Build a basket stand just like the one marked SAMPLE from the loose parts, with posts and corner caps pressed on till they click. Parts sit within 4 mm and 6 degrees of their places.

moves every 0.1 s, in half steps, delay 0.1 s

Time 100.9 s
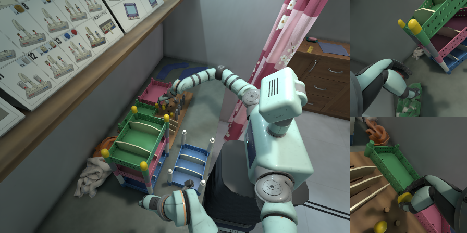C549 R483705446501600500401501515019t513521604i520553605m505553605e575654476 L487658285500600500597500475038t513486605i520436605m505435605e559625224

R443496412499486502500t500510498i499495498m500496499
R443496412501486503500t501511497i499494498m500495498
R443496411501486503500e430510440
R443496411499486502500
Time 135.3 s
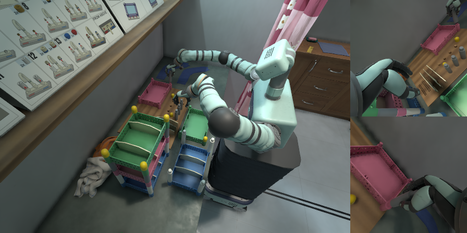C549 R494697526501600500403500522017t513524604i521553605m505554605e591653521 L512659409500600500592500462038t513486604i520436606m505435606e539595327

hold
hold
R504506497
R504518497501500503500t501515496i498491498m500494498
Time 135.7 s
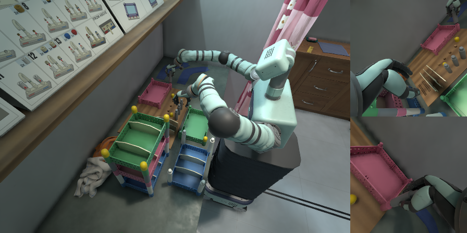C549 R494697526500600500403500522017t514524604i521553605m505553605e591653522 L512659409500600500592500462038t513486604i520436606m505435606e539595327

R504524497
R503524499
R501524498
R502520496
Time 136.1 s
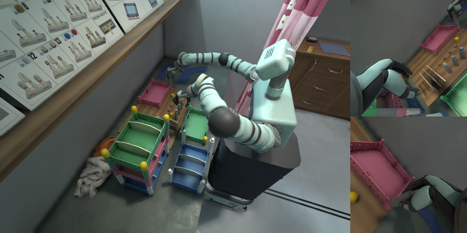C549 R494703526499600500403499522017t514524605i520553606m505553605e592656522 L513659409500600500592500462038t513486604i520436606m505435606e539595327

R504510497
hold
hold
R503502499t501511497i499493498m500495498
R503498499t500504499i500498499m500498499
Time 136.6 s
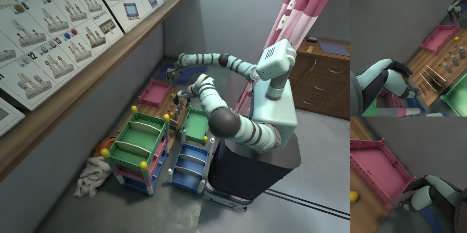C549 R494705526499600500403499522016t513524604i520553606m505553605e591657521 L513659409500600500592500462038t513486604i520436606m505435606e539595327

Rt500499500i500501500m500501500
R504496497t500499500i500501500
R504482497t500498500i500502500m500502500
R501464498t500498500i500502500m500503500
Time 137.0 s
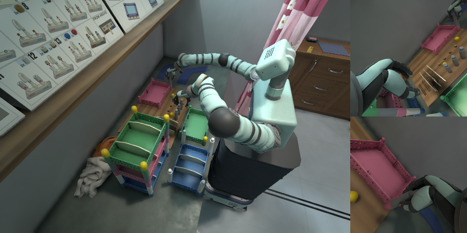C549 R494705526499600500403499522019t513522605i520555606m505555605e591657521 L512659409500600500592500462038t513486604i520436606m505435606e539595327

R502434496t500495500i499507500m500506500
R506414489t500491500i500510500m500509500e496456503
R516426461500498500500t500493500
R525450432t500496500i500504499m501504500
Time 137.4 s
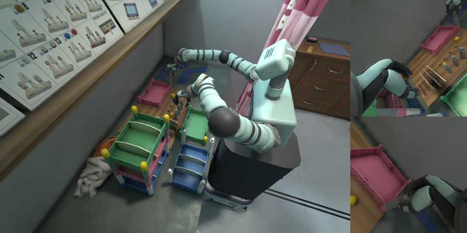C549 R494692525499600501403499522030t513518605i520561606m505560605e592651522 L512659409500600500592500462038t513486604i520436606m505435606e539595327

R532480415501496498500
R537502406499496497500
R539510403498496499500
R539512403498494499500
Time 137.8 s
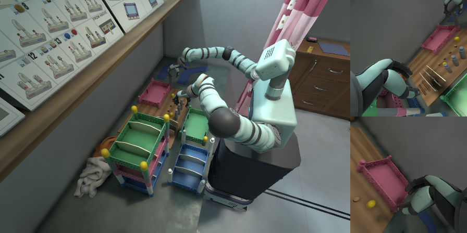C549 R501687508499600501402499520038t513514605i520565605m505564605e595646524 L513659409500600500592500462038t513486604i520436606m505435606e539595327

R539512403
R539512403499496497500
R537512402499494497500
R535514405
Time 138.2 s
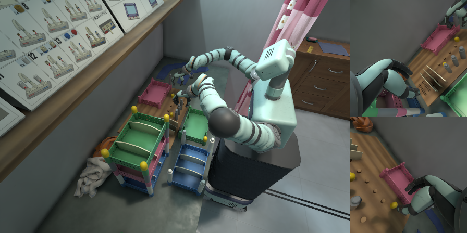C549 R509690487500600501401500517038t513514605i520565605m506564605e595647524 L513659409500600500592500462038t513486604i520436606m505435606e539595327

R531526421498496499500
R525536441
R515536467
R506530489
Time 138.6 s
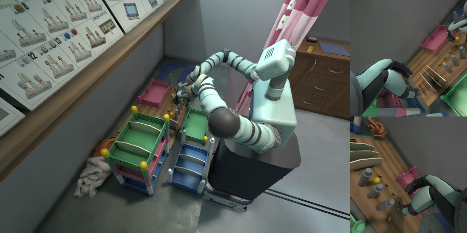C549 R515696470500600500401500514038t513514605i520565605m506564605e590650521 L512659409500600500592500462038t513486604i520436606m505435606e539595327

R503518499
R502508501
R501502498
hold
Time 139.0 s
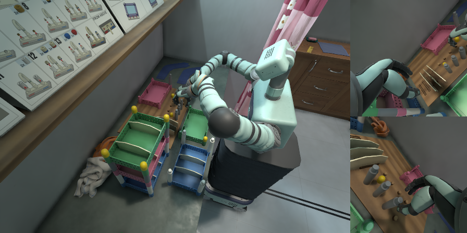C549 R516701469500600500401500514038t513514605i520565605m506564605e590653521 L512659409500600500592500462038t513486604i520436606m505435606e539595327

hold
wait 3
R502496501
hold
hold
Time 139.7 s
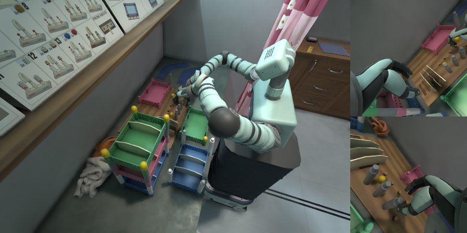C549 R516701469500600500401500514038t513514605i520565605m506564605e590653521 L512659409500600500592500462038t513486604i520436606m505435606e539595327

R503498499
hold
R503500499
R503512499
R502528496
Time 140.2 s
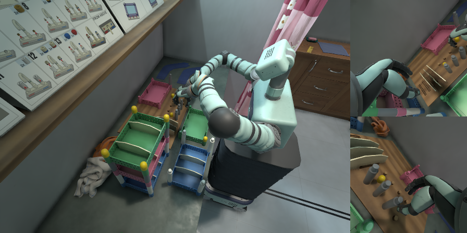C549 R516702469500600500401500514038t513514605i520565605m506564605e590653521 L512659409500600500592500462038t513486604i520436606m505435606e539595327

R502546496
R503558499t500504500i500498500m500497500
R503550499t500507500i500496500m500495500
R503534499
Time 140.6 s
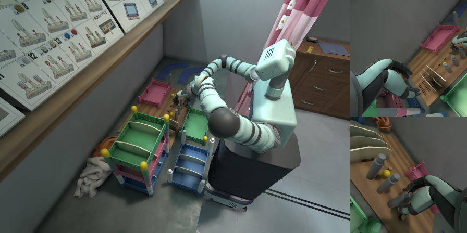C549 R516713469501600500401501514035t513515605i520564605m506563605e590660520 L512659409500600500592500462038t513486604i520436606m505435606e539595327

R503514499t500505500i500496500m500495500
R503502499t500505500i500496500m500495500
Rt500504500i500496500m500495500
Rt500504500i500496500m500495500
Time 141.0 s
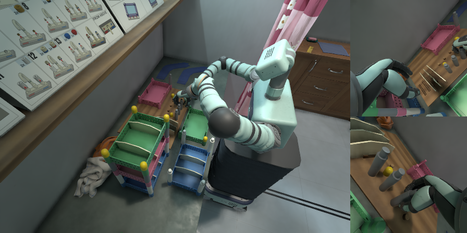C549 R516717469500600500401500514023t513522605i520559605m506557605e590663520 L513659409500600500592500462038t513486604i520436606m505435606e539595327

Rt500504500i500496500m500495500
Rt500499500i500496500m500501500
R501494498i500496500
R501480498t500506499i500499500m500497499
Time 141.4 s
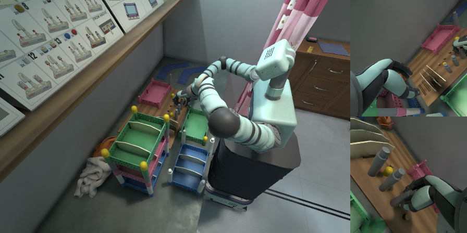C549 R516717469500600500401500514020t513522605i520555605m506555606e590663520 L512659409500600500592500462038t513486604i520436606m505435606e539595327

R498462499t501513497i500498499m500493498
R482438499500498500500t501511497i500499499m500494498
R460424499500496500500t501510497i499497499
R433438498500496500500t500510497i499496499
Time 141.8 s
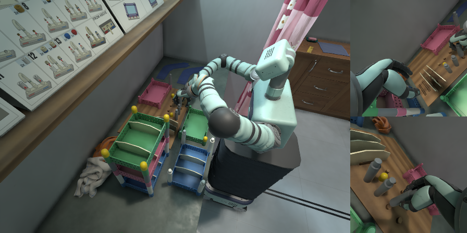C549 R513707469500600500401500513018t513525605i520556605m506554605e589658520 L513659409500600500592500462038t513486604i520436606m505435606e539595327

R408458498500494500500m499494498
R398468500502494501500t500510497e441490450
R398472500501494503500t500512497i499495499m499493498e440490443
R402472500501494503500t501513496i499494498m500492497
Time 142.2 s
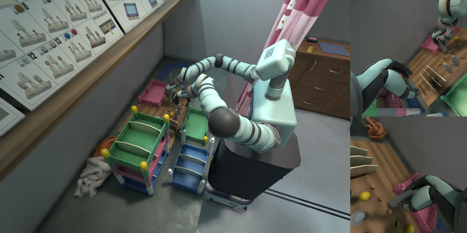C549 R492698469501600500400501509017t513525604i520556605m505554605e578654512 L512659409500600500592500462038t513486604i520436606m505435606e539595327

R414476499501494503500
R442492498
R469504499501498503500
R489508499
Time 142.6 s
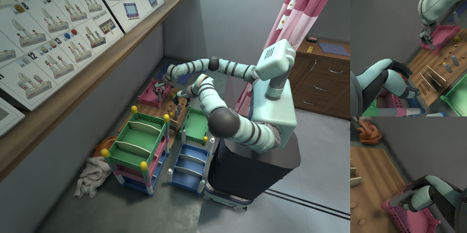C549 R476696469501600500400501505017t513525604i520555605m506554605e567653499 L512659409500600500592500462038t513486604i520436606m505435606e539595327

R500506500
hold
R503500499
hold
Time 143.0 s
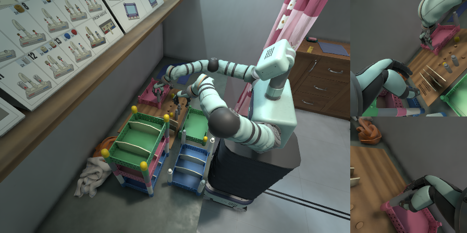C549 R475697469501600500400501505017t513525604i520555605m506554605e567654498 L513659409500600500592500462038t513486604i520436606m505435606e539595327

hold
R504500500503500504500
R506504501504500505500t500515496
R505510503505500503500
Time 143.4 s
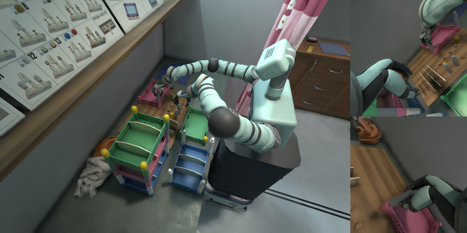C549 R475698469499600502400499505017t513525604i520555605m506554605e567654498 L512659409500600500592500462038t513486604i520436606m505435606e539595327

R504516500m499492497
R503520499502500501500
R503522499
R503522499
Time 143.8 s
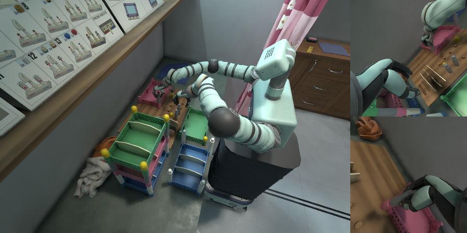C549 R475702469498600504400498505017t513525605i520555605m505554605e567656498 L512659409500600500592500462038t513486604i520436606m505435606e539595327

R503518499
hold
hold
R502506501
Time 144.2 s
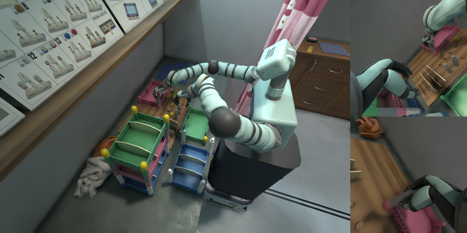C549 R475705469498600504400498505016t513526605i520556605m505554605e567658498 L513659409500600500592500462038t513486604i520436606m505435606e539595327

hold
Rt500510497i500495499m500493498 L499496502
R502502501t500504499i500498500m500498499 L495492509
R502498501t500499500i500501500m500501500 L490492519501502503500
Rt500499500i500502500m500501500 L475504543502506505500
R502494501t500498500i500502500m500502500 L461516565503508506500
